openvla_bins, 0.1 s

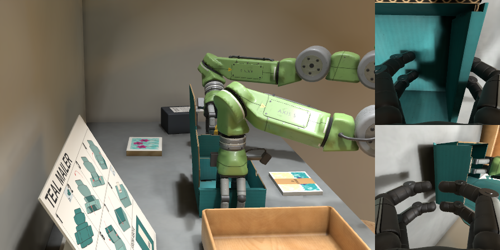R 86 38 1498, 3 86 -51, 5 -51 -86, 9, tips 19 -15 129, 18 9 127, -18 10 128, -18 -10 128. L 98 192 1234, -2 96 29, 4 29 -96, 71, tips 18 43 145, 18 -44 145, -18 -42 145, -18 44 145. Base. Camera 517, 2 -97 -26

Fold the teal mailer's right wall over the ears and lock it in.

128 133 129 128 128 128 32 128 128 128 128 128 128 128 128 128 128 128 128 128 128 128 128 128 128 158 128 128 128 128 128 128 128 127 128 128 128 128 128 128 128
